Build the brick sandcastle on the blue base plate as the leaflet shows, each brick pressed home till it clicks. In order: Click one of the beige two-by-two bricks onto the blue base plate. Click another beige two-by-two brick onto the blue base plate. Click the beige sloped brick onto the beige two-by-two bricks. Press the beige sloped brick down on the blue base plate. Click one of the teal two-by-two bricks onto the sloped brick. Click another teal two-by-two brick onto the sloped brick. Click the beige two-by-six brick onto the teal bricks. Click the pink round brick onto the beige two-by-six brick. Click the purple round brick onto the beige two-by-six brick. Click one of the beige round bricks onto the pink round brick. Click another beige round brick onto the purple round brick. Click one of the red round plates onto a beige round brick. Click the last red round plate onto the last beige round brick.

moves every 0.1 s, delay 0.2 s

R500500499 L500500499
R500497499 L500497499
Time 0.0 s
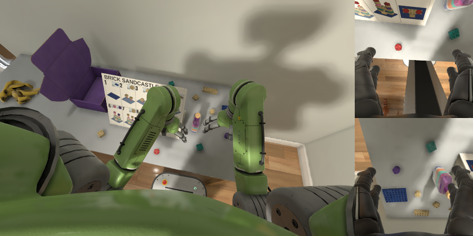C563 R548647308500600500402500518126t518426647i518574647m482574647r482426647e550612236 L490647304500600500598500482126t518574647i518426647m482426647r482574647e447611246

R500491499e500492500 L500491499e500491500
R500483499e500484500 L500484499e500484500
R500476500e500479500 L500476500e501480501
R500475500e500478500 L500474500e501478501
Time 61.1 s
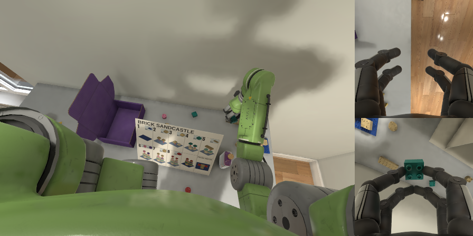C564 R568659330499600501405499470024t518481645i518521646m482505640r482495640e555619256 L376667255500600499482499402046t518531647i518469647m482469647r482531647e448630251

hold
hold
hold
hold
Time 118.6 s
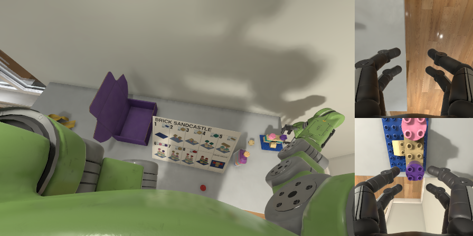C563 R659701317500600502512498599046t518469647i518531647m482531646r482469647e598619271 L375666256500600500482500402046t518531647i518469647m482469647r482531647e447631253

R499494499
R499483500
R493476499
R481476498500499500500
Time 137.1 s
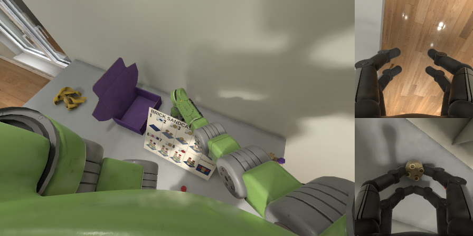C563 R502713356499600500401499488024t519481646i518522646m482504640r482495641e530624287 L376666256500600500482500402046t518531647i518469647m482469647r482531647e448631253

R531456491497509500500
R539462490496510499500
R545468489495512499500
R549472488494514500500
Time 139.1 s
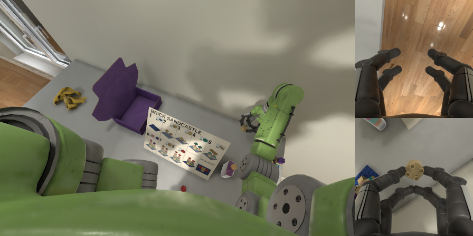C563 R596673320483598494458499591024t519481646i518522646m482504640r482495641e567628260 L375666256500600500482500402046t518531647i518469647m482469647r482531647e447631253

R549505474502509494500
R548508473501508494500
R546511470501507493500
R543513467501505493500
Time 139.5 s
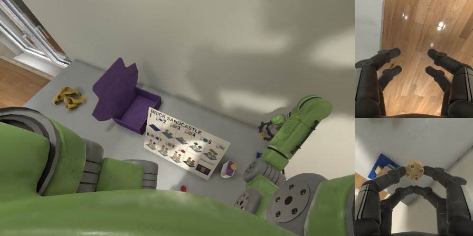C563 R618674309490599499473499596024t519481646i518522646m482504640r482495641e572631257 L375666256500600500482500402046t518531647i518469647m482469647r482531647e447631253

R541514463501504494500
R538514462501504495500
R532518465500504497500
R526522472500503498500
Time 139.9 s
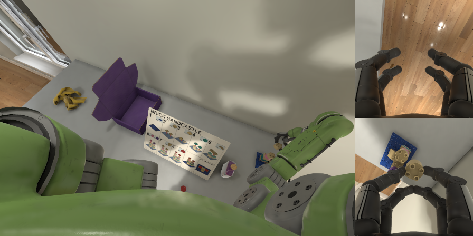C563 R636680295498600501481499598024t519481646i518522646m482504640r482495641e576634252 L375666256500600500482500402046t518531647i518469647m482469647r482531647e447631253

R515522483500502498500
R506518494
R500510499500501499500
R499503500
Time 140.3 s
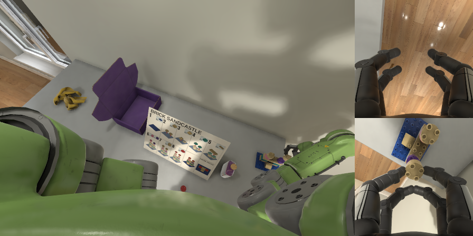C563 R645689285500600501485499599024t519481646i518522646m482504640r482495641e577636250 L375666256500600500482500402046t518531647i518469647m482469647r482531647e447631253

hold
hold
hold
hold
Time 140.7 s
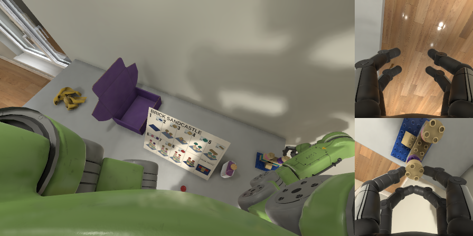C563 R645691285500600501486499599024t519481646i518522646m482504640r482495641e577636249 L375666256500600500482500402046t518531647i518469647m482469647r482531647e447631253

hold
R499500500
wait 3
R499503499500499500500
R499507499
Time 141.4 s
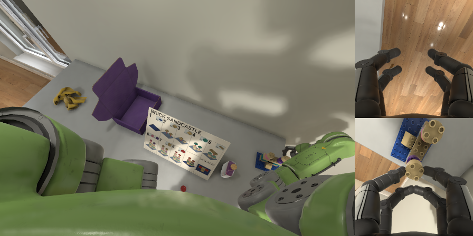C563 R645691285500600501486499599024t519481646i518522646m482504640r482495641e577636249 L375666256500600500482500402046t518531647i518469647m482469647r482531647e447631253

R499508499
R500506500
R500505499
R499506499
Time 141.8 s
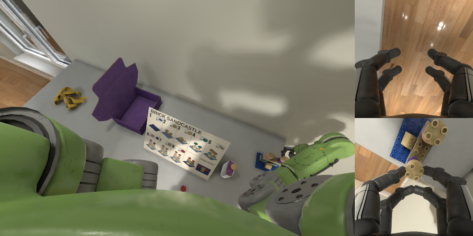C563 R645694285500600501485499599024t519481646i518522646m482504640r482495641e577637249 L375666256500600500482500402046t518531647i518469647m482469647r482531647e447631253

R499508499
R498510499
R498513499
R498514499
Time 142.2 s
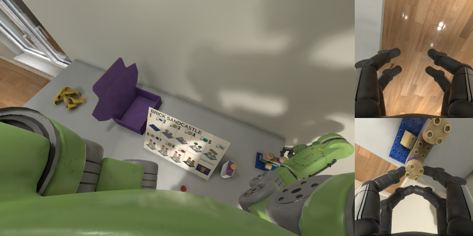C563 R645696285500600501485499599024t519481646i518522646m482504640r482495641e577637250 L375667256500600500482500402046t518531647i518469647m482469647r482531647e447631254

hold
R498513499
hold
hold
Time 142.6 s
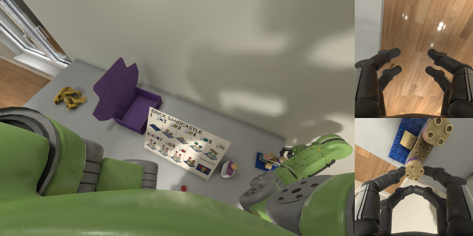C563 R646697286501600502485498599024t519481645i518521646m482504640r482495641e578637250 L376667256500600500482500402046t518531647i518469647m482469647r482531647e448631254

R498506499t500517493i500474490m500485492r500515492
R499500499500500500500t500500501i500499500m500499500r500501500
R500500499t500499500i500500501m500501500r500499500
R500500499500500499500t500499500i500501500m500501500r500499500
Rt500499499i500501499m500501499r500499499
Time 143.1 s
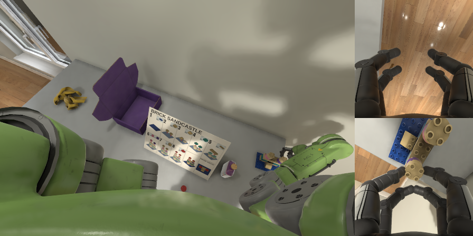C563 R645696285500600502485498599027t519480646i518523646m482505641r482493642e577637249 L375666256500600500482500402046t518531647i518469647m482469647r482531647e447631253

Rt500498499i500501499m500502499r500498499
Rt500491500i500508500m500516503r500485502
Rt500489501i500510501m500520505r500481504
Rt500493501i500507501m500519505r500482504
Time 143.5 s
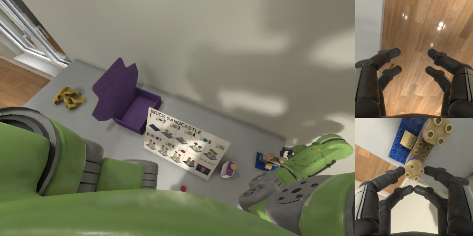C563 R645696285501600502485499599031t519477645i518525646m482508641r482491642e576637249 L375666256500600500482500402046t518531647i518469647m482469647r482531647e447631253

Ri500502500m500512503r500489503
Ri500499500r500494501
Rm500503500
R499498500t500502500i500497500m500498500r500502500
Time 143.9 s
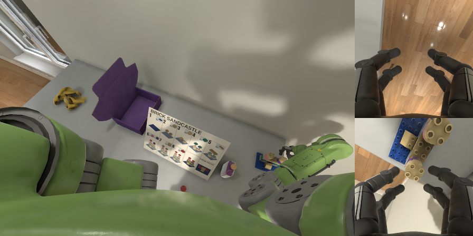C563 R645696285501600502485499599048t519469646i518532647m482528646r482472646e576637249 L375666256500600500482500402046t518531647i518469647m482469647r482531647e447631253

R499489500t500503499i500495499m500495499r500505499
R498479501t500514496i500480494m500479494r500520494
R490474507500499501500t500503500i500497500m500499500r500501500
R479473515500498502500t500510498i500486496m500487496r500513497
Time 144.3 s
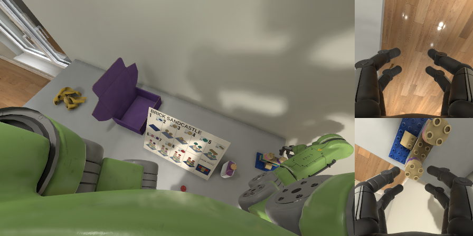C563 R645693285501600502485499599041t519471646i518528646m482526646r482474646e576637249 L375666256500600500482500402046t518531647i518469647m482469647r482531647e447631253

R468479524499496503500t500495502i500508503m500510503r500491503
R460484530499495505500
R456489532498494507500
R455492533498493508500
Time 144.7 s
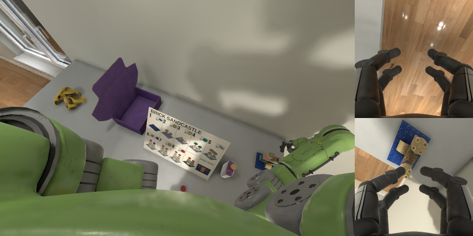C563 R635683293498600501481499598027t519477645i518520645m482520645r482480645e572636251 L375666256500600500482500402046t518531647i518469647m482469647r482531647e447631253

R454496533498492508500
R453498531498491507500
R452499529499490506500e490495509
R450499527499489504500
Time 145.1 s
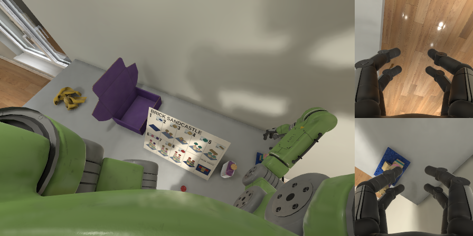C563 R616680307489599497471500596038t519473646i518527647m482527647r482474646e569634256 L375666256500600500482500402046t518531647i518469647m482469647r482531647e447631253

R449499524500489502500
R448499522501490500500
R447497521502491498500
R447497520502492497500
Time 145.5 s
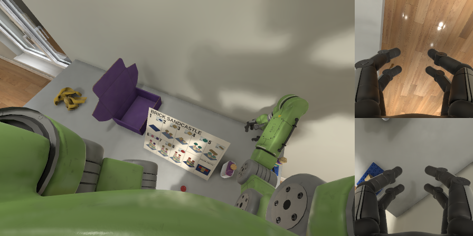C563 R594681318486599493456500590038t519473646i518527647m482527647r482474646e563634258 L375667256500600500482500402046t518531647i518469647m482469647r482531647e447631253

R447498520503493496500
R448501520504494495500
R449505520505495495500
R450510521504496496500
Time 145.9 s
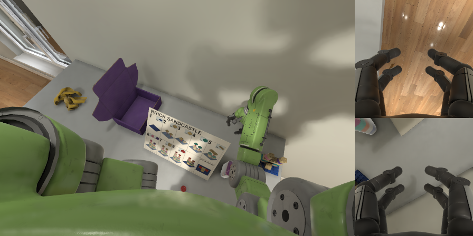C563 R572680328493600495446500584038t519473646i518527647m482527647r482474646e556636259 L375667256500600500482500402046t518531647i518469647m482469647r482531647e447631253

R456516520503497497500
R463519518503498498500
R474516513
R484511508
